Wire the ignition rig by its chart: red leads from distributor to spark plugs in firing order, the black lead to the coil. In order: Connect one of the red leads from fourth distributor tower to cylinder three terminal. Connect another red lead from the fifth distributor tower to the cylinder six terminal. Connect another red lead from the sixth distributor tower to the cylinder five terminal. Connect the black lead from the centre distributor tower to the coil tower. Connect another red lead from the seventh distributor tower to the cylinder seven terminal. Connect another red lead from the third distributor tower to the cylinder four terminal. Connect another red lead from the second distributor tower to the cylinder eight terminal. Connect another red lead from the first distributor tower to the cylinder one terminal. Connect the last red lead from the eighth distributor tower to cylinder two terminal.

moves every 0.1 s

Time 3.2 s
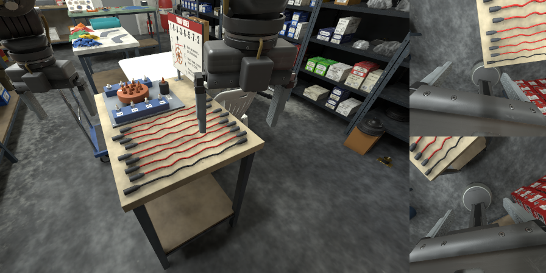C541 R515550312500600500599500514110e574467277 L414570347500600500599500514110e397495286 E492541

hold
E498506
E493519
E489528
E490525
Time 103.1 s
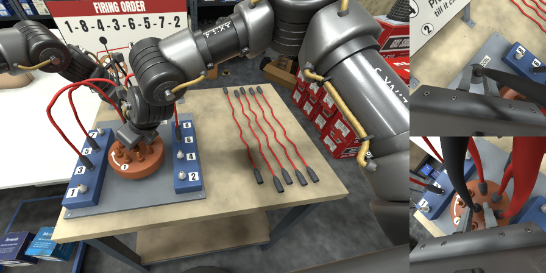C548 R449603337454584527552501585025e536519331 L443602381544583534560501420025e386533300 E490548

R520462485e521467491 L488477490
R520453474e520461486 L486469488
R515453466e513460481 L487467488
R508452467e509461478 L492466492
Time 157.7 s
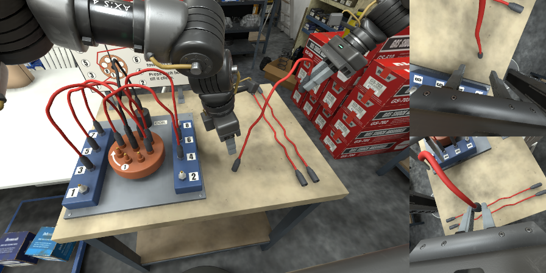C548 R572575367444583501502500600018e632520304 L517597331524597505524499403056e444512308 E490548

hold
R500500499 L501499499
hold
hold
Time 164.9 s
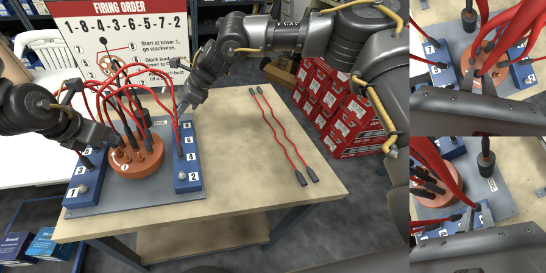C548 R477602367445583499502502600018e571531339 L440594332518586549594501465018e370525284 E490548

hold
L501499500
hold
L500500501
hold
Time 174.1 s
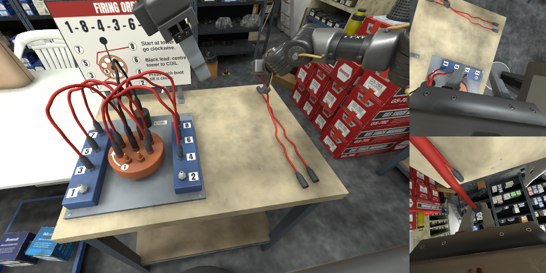C548 R556595430494560580400498494018e602535332 L499541327540591510524500403056e416487287 E490548

R498442475494506500500e496459490
R497443473494507501500
R496443472494507501500
R496443472494508501500
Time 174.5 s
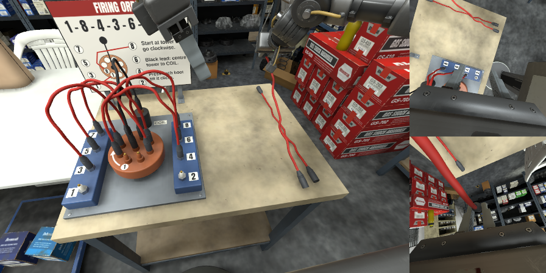C548 R555573420500566575400497503018e601520328 L499541327540591510524501403056e416487287 E490548

R497444471493508500500
R496445469492510500500e477454485
R495446467491511501500e470446479
R493448465489513501500e462443474
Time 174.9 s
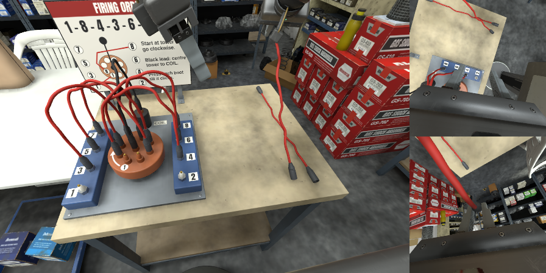C548 R553552408508573568401496515018e593503321 L499541327539591510524500403056e416487287 E490548

R493452463488515502500e457447472 L499500499
R494462462487516502500e455456474
R496475464486517503500e459467477
R498490467486517504500e466478483
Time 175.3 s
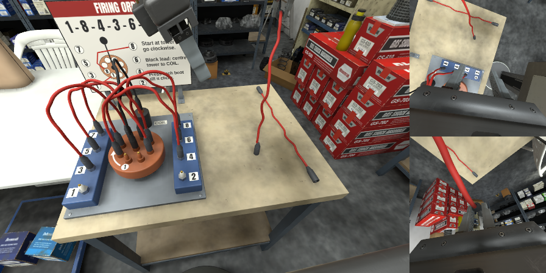C548 R551537394518583552407498535018e578485312 L499541327540591510524501403056e417487288 E490548

R499501470487517506500e474485488
R501514471487517507500e485492492
R502521473487516508500e493495495
R503525474487516508500e499497497
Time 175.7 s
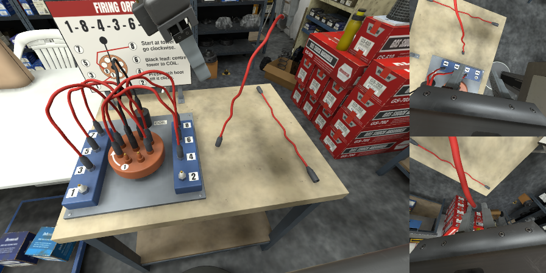C548 R551540382520592533418498557018e571481307 L499541327540591510524501403056e417487287 E490548

R504525476488516509500e507501501
R507524480490516511500
R510523485491515512500 L503500501499500501500
R514520490492514514500 L521501504499500505500
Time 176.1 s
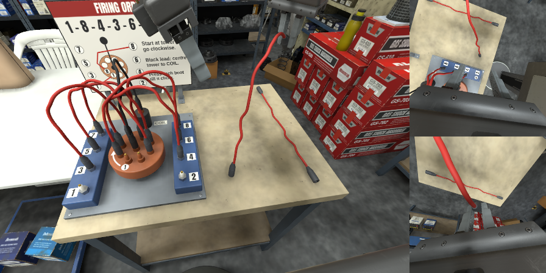C548 R554550374512598516432497573018e578483309 L500541327539591510524500403056e417487288 E490548

R516519493493514515500 L540503508498500509500
R518518494493514515500 L551510510498500510500
R520519494494514515500 L550518509498500510500
R517518495494515515500 L536533507498500508500
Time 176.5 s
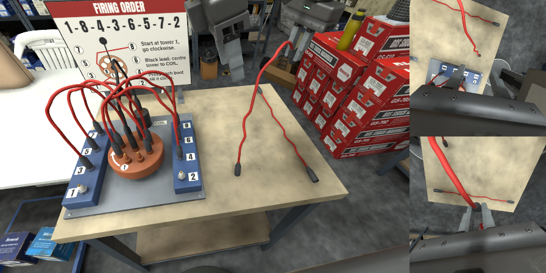C548 R560558371494600506449492585018e592490311 L516545331528596507524500403056e443485289 E490548

R514517495494515515500 L520545505499500505500e529519513
R513516495493514515500 L507553503e505524521
R513516495493514515500 L501555501e494526524
R515516495494514515500 L499556500e491528525
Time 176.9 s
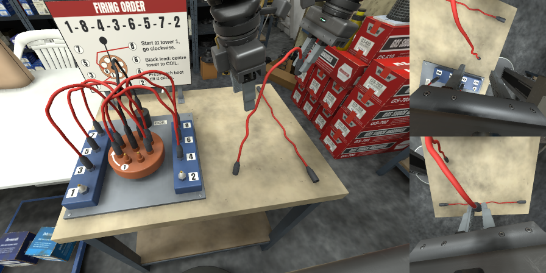C548 R566564370475597500468491594018e609499311 L522564332523597506524500403056e450494295 E490548

R517517495494514515500 L500556499
R518517495494514515500 L501556499
R517516496494514515500 L500554499
R516516496494515515500 L499549500
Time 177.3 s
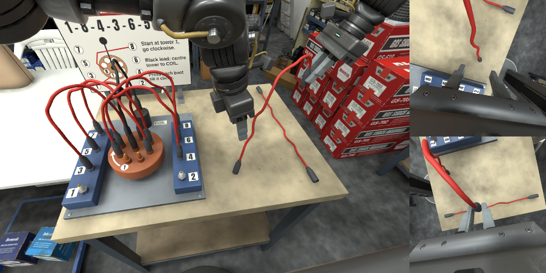C548 R573571368456590499489495599018e624512307 L522586332523597506524500403056e448506304 E490548

R514514497494514514500 L499540500
R510509497496509510500 L500523499e502512506
L500509499
L499500499
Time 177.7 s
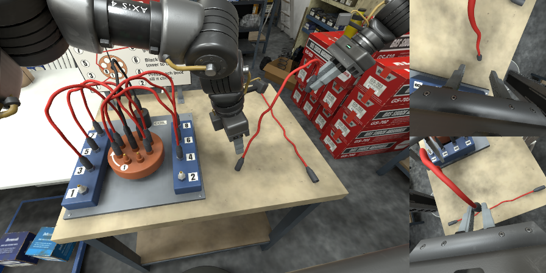C548 R577575367443582501503500600018e632521303 L522598332523597506524500403056e448513308 E490548

hold
hold
hold
hold
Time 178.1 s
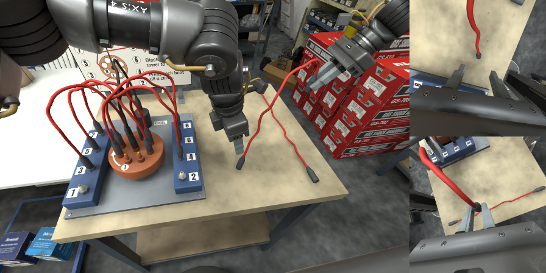C548 R577575367444583501502500600018e633521304 L522597332524597506524500403056e448513308 E490548

R500500500 L501499500
hold
hold
hold
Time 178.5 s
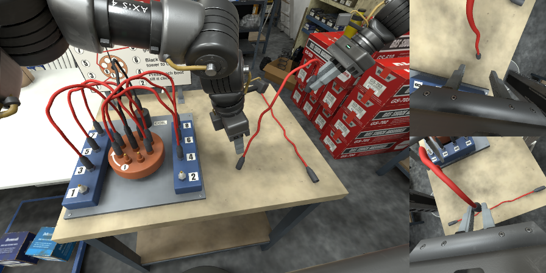C548 R577575367444583501502500600018e633521304 L522597332523597506524500403056e449512308 E490548

hold
L504518501497500496484
L509536503494499492478
L511549504493499490500
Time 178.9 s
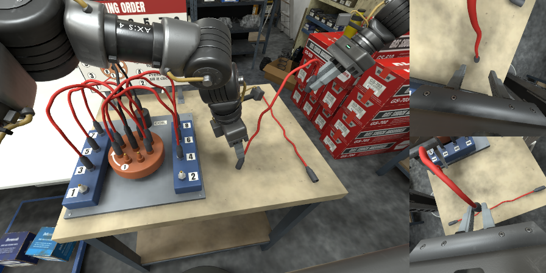C548 R577575367444583501502500600018e633521304 L524606333530595501524494403045e447519311 E490548

L512547505494499491480
L512541501e504535509
L512534499e510526505
L510522498e510515502
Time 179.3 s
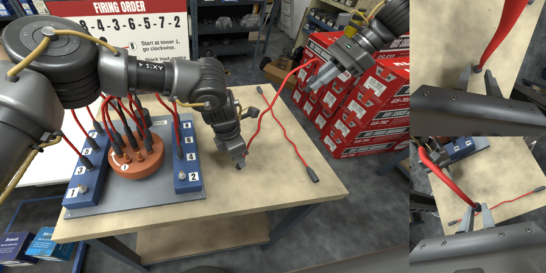C548 R577575367444583501502500600018e633521304 L529622333536593497524488404032e448534315 E490548

L506514499e506509501
hold
hold
hold
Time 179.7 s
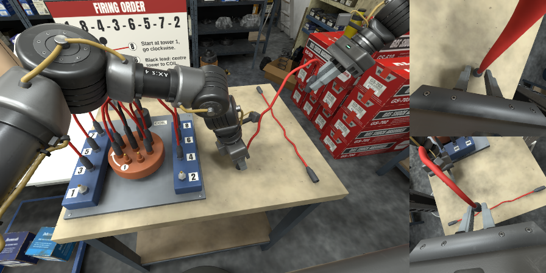C548 R577575367444583501502500600018e633521304 L530624333536593498524488404032e450536315 E490548

L500500500500500500468
L500500500
hold
hold
hold
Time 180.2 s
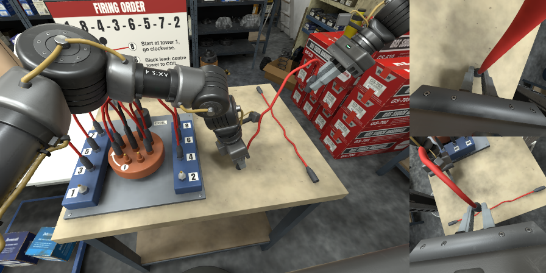C548 R577575367444583501502500600018e633521304 L530624333536593497524488404018e450536315 E490548

hold
hold
hold
L499500499
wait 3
R492493497500502500500 L498477500501500498500
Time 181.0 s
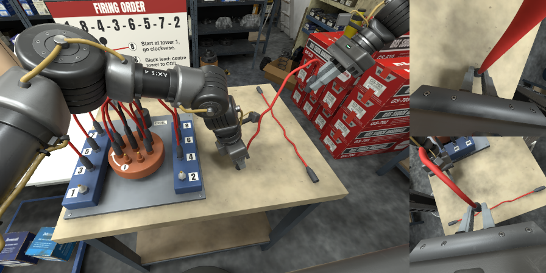C548 R577575367444583501503500600018e633521304 L530624333536593497524488404018e450536315 E490548

R485486495500503500500 L495453499502500497500
R480481494500504500500 L493438499503500497500e481460492
R479481493500504500500 L493437497502500497500e483459489
R480482493500505500500 L495439498502500497500e484461487
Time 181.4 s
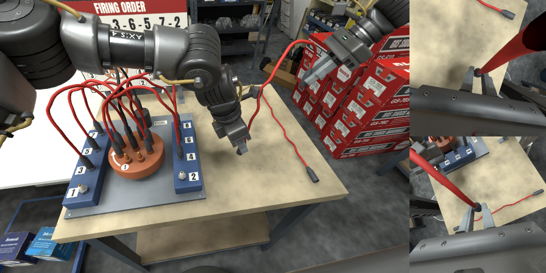C548 R570568365444583505508500600018e633519303 L528600333540592501524491403018e443523313 E490548

R481483494500505500500 L495439499502500497500e484463486
R481482495499504501500 L495440499502500497500e486465485
R479481494499504501500 L494439499502500497500
R473477492500505500500 L492441498502500497500
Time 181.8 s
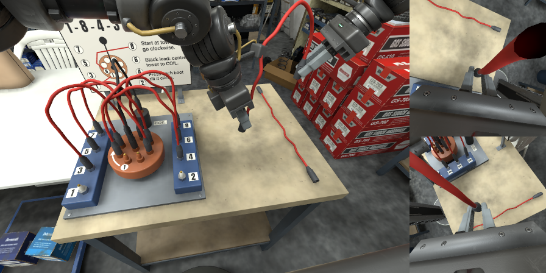C548 R562561362444583507514501599018e632516302 L526576332544590504523493403018e437509307 E490548

R466473489500507499500 L490442497502500497500
R458471486500508500500 L485448496502500497500
R452472483499508500500e484481504 L479454494502500497500
R447476481499507500500e481480506 L470463492502500498500
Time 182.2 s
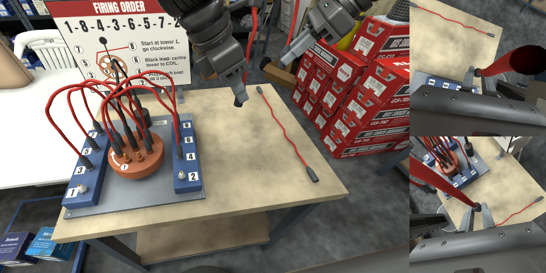C548 R545550357446583513525501597018e627511304 L519557330547588507523495403018e429499300 E490548

R445480479500506500500e477480509 L463471490502500498500
R444487477500505501500e475483511 L455480488502500498500e452491483
R444493477499504501500 L449488486501500498500e447496481
R444497477499503500500 L444495485501500499500
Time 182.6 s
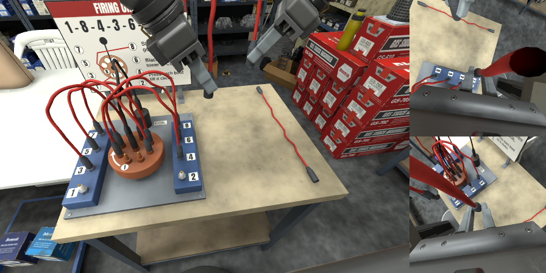C548 R523546348447583516531501595018e617503308 L501549325549586509524497403018e411495293 E490548

R445498476500503500500 L442499484501500499500
R445499476 L441500484
R446500476500502501500e459482510 L441501484500500499500
R446500476499502500500 L442501484500500499500
